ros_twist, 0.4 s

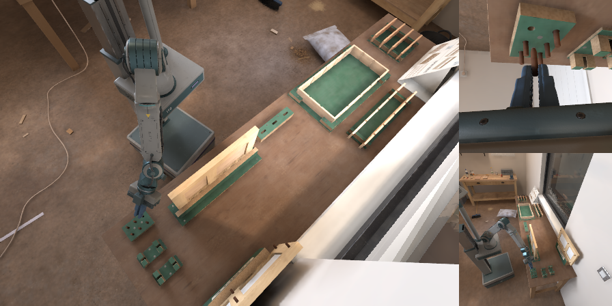R 430 -514 82, 9 -70 -71, 99 13 0, 7. Base. Camera 755 -457 1041, -19 34 -92, 81 59 5

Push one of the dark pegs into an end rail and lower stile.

twist: {linear: {x: 0.007, y: 0.047, z: -0.002}, angular: {x: 0.08, y: -0.11, z: -0.11}}
gripper: {position: 0.000}
cmd_vel: {linear: {x: 0.000, y: 0.000}, angular: {z: 0.000}}
